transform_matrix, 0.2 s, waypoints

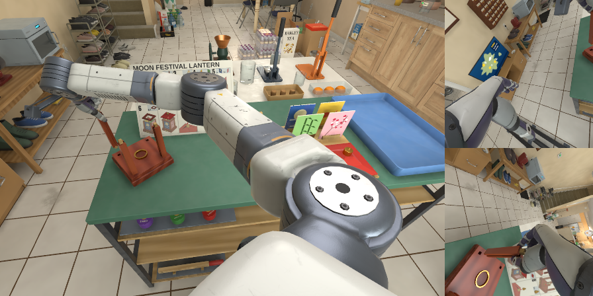R 748 -300 217, -7 -35 -93, 98 -19 0, 6, tips 15 32 124, 15 62 125, 7 45 63, -10 43 55, -22 41 51. L 595 53 273, 0 0 -100, -100 0 0, 96, tips 15 12 123, 21 -106 124, 4 -106 125, -13 -107 122, -28 -104 102. Base. Head -54 44. Camera 99 -66 625, 42 -58 -69, -81 -58 0
right matrix: 0.178 0.982 -0.065 0.748 0.917 -0.189 -0.352 -0.300 -0.358 0.003 -0.934 0.217; gripper: 0.006; thumb: 0.015 0.032 0.124; index: 0.015 0.062 0.125; middle: 0.007 0.045 0.063; ring: -0.010 0.043 0.055; little: -0.022 0.041 0.051
left matrix: 0.001 -1.000 -0.001 0.595 -1.000 -0.001 0.000 0.053 0.000 0.001 -1.000 0.273; gripper: 0.096; thumb: 0.015 0.012 0.123; index: 0.021 -0.106 0.124; middle: 0.004 -0.106 0.125; ring: -0.013 -0.107 0.122; little: -0.028 -0.104 0.102
base: 0.000 0.000 0.000
head: -0.947 0.768

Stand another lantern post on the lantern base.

right matrix: 0.168 0.984 -0.055 0.747 0.922 -0.176 -0.344 -0.300 -0.349 0.007 -0.937 0.190; gripper: 0.000; thumb: 0.016 0.038 0.122; index: 0.016 0.055 0.123; middle: 0.007 0.044 0.064; ring: -0.010 0.044 0.055; little: -0.021 0.041 0.052
left matrix: 0.001 -1.000 -0.001 0.594 -1.000 -0.001 0.000 0.052 0.000 0.001 -1.000 0.274
base: 0.000 0.000 0.001
